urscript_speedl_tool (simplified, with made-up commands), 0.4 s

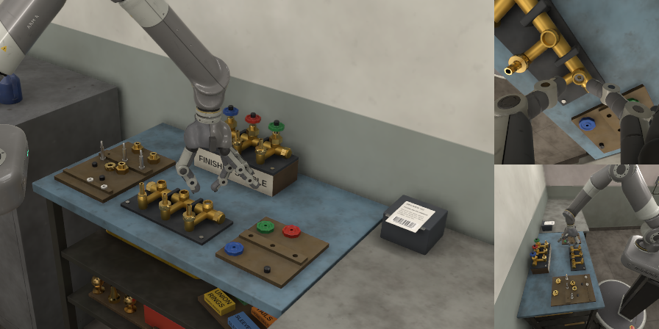R -84 814 1398, -4 100 -2, 97 4 25, 26, tips 0 -26 176, 30 120 161, 0 23 178, -30 119 162. Base. Camera 917, 1 48 88, 100 -2 0

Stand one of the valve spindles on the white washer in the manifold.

speedl(in_tool([0.059, -0.046, -0.041, -0.09, 0.03, 0.78]), a=5)
rq_move(209)
set_thumb([0.000, 0.000, 0.000])
set_index([0.000, 0.009, -0.007])
set_middle([0.000, 0.000, 0.000])
set_ring([0.000, 0.005, -0.004])
set_base([0.000, 0.000, 0.000])
